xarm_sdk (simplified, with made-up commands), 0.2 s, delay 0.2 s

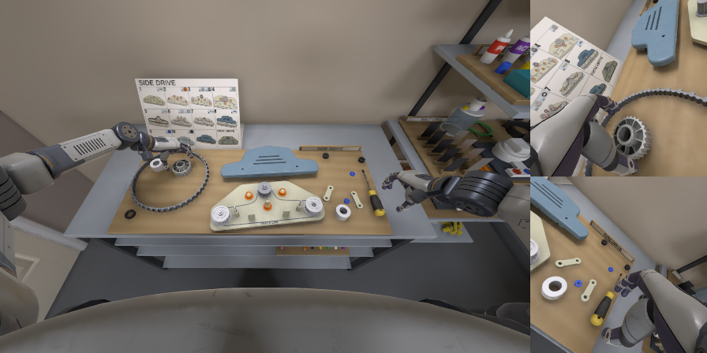R 421 -400 149, 0 0 -100, 100 10 0, 64, tips 15 7 124, 24 86 125, 6 86 125, -10 40 66, -22 39 59. L 631 350 70, 0 0 -100, -70 71 0, 87, tips 15 5 124, 24 -98 126, 7 -98 126, -10 -40 66, -21 -39 59. Base. Head 0 54. Camera 122 0 676, 58 0 -81, 0 -100 0
right.set_servo_cartesian([421.2, -400.1, 149.1, 179.9, 0.3, 95.6])
right.set_gripper_position(563)
right.move_thumb(15.2, 7.4, 124.4)
right.move_index(24.0, 86.1, 125.5)
right.move_middle(6.1, 85.9, 125.3)
right.move_ring(-10.0, 40.4, 66.0)
right.move_little(-21.6, 39.3, 59.2)
left.set_servo_cartesian([630.5, 349.8, 70.2, -179.8, -0.1, -135.5])
left.set_gripper_position(775)
left.move_thumb(14.7, 4.5, 124.1)
left.move_index(23.5, -98.0, 125.6)
left.move_middle(6.7, -97.9, 125.7)
left.move_ring(-9.6, -40.2, 66.0)
left.move_little(-21.2, -38.9, 59.4)
base.move(0.0, 0.0, 0.0)
head.move(0.0, 54.5)

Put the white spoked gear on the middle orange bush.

right.set_servo_cartesian([421.7, -399.6, 149.5, 179.9, 0.3, 95.6])
right.move_thumb(15.2, 7.5, 124.4)
right.move_index(24.0, 86.8, 125.4)
right.move_middle(6.0, 86.7, 125.2)
right.move_ring(-10.0, 40.6, 65.5)
right.move_little(-21.0, 39.4, 58.6)
left.set_servo_cartesian([631.3, 350.3, 37.7, -180.2, 0.2, -135.0])
left.set_gripper_position(772)
left.move_thumb(14.8, 4.4, 124.1)
left.move_index(23.5, -98.2, 125.5)
left.move_middle(6.6, -98.1, 125.7)
left.move_ring(-9.7, -40.2, 65.9)
left.move_little(-21.0, -38.9, 59.0)
base.move(0.0, -0.1, 0.0)
head.move(-0.2, 54.4)
